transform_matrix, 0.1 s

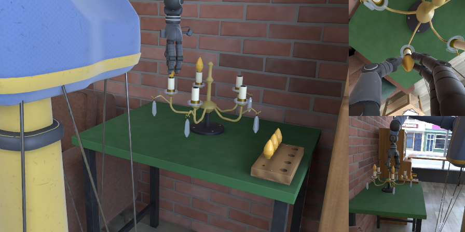R 644 42 259, -1 0 -100, -66 -75 0, 21, tips 0 -22 176, 15 20 178, -15 23 178. Base. Camera -544 -728 520, 80 51 -32, 54 -84 2
matrix: 0.749 -0.662 -0.008 0.644 -0.662 -0.749 0.001 0.042 -0.007 0.005 -1.000 0.259; gripper: 0.021; thumb: 0.000 -0.022 0.176; index: 0.015 0.020 0.178; middle: -0.015 0.023 0.178
base: 0.000 0.000 0.000

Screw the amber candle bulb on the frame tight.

matrix: 0.399 -0.917 -0.008 0.645 -0.917 -0.399 0.005 0.041 -0.008 0.005 -1.000 0.259; gripper: 0.006; thumb: 0.000 -0.013 0.173; index: 0.015 0.014 0.176; middle: -0.015 0.016 0.176
